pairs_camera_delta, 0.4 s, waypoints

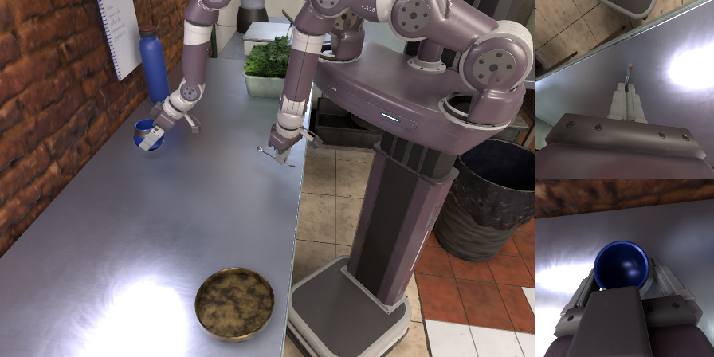R -364 -129 1107, -68 56 47, 2 -63 78, 91. L 42 -61 1074, -11 58 81, -68 55 -48, 5. Camera 667, 1 -78 -63

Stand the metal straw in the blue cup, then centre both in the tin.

R: position x=+44 y=+66 z=-139 rotation rx=+0.6 ry=-19.7 rz=-15.9 grip=-15 | L: position x=-27 y=+2 z=-126 rotation rx=-7.4 ry=-0.8 rz=+24.6 grip=-5
